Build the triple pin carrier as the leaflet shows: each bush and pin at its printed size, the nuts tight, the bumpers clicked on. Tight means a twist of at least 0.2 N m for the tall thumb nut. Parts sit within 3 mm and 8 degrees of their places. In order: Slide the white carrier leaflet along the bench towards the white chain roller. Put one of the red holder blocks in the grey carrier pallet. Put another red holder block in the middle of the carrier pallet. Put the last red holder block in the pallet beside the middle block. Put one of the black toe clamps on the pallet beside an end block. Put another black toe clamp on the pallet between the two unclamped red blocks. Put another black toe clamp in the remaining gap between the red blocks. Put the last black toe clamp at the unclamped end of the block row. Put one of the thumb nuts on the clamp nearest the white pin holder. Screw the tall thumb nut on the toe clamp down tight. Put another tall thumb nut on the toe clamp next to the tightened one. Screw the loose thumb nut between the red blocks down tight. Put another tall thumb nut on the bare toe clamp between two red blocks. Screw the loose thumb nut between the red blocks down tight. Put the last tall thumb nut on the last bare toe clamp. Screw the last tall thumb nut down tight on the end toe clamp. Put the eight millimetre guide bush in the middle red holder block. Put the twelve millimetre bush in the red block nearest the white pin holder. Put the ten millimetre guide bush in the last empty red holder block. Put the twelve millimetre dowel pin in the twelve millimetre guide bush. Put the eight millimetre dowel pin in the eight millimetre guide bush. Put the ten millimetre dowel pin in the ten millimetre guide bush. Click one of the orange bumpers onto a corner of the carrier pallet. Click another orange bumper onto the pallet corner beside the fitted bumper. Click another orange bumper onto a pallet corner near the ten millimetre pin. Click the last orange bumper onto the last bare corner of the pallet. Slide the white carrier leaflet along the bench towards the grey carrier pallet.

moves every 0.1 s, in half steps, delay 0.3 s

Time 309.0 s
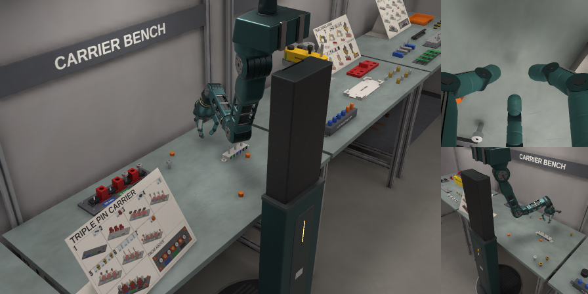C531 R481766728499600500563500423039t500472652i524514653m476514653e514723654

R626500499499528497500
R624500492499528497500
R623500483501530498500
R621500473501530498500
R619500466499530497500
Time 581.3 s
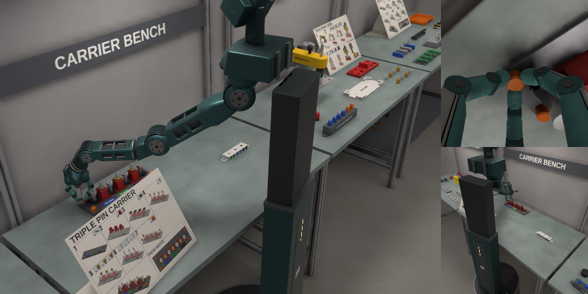C531 R361781622500600500597500475017t500484652i515509652m485509652e442710615

Rt500495500i504502500m496502500
Rt500495500m496502500
Rt500496501
hold
R500492500t500498500
R500476500t500499500
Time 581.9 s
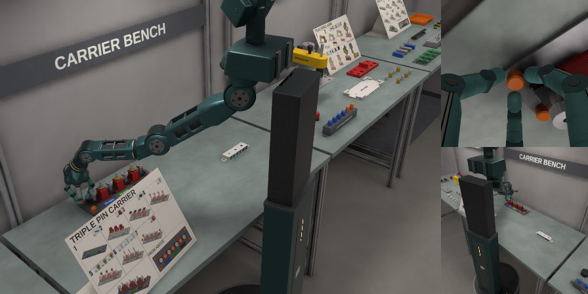C531 R360781622500600500597500475029t500478652i520511652m480512652e442710615

R500452500
R503430500
R503408500
R504392498t500498500i503501500m498501500
R507386495497502498500t500492500i507504500m493504500
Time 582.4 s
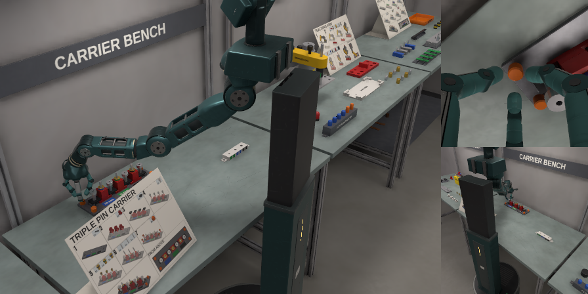C531 R360773622500600500597500475031t500476652i520512653m479512652e443712615

R513386490490506497500t500487500i512507500m488507500
R514388486475514496500t500484500i515508500m485508500
R513390480459522493500t500486500i513508500m487507500
R509390479445530489500
R506392479437534486500
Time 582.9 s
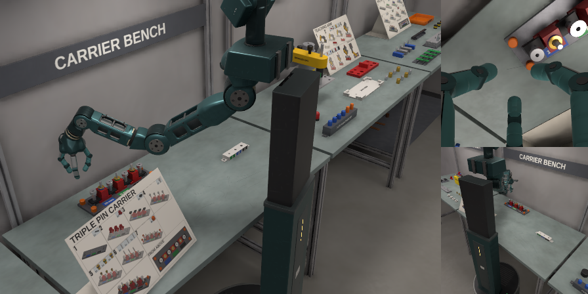C531 R363740619500600491595497470056t500463652i531518653m469518653e441708616

R502402484440532486500
R502416491448528485500
R501438496463520489500
R501462498479512494500
R500484500490506497500
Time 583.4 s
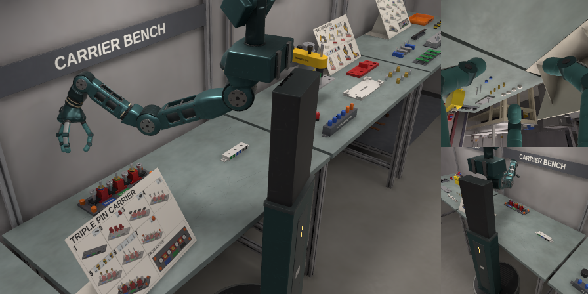C531 R365713613501582443582466453074t500454652i539523653m461523652e435693627

R500496500
hold
hold
R500500500
B495500500
B485500500
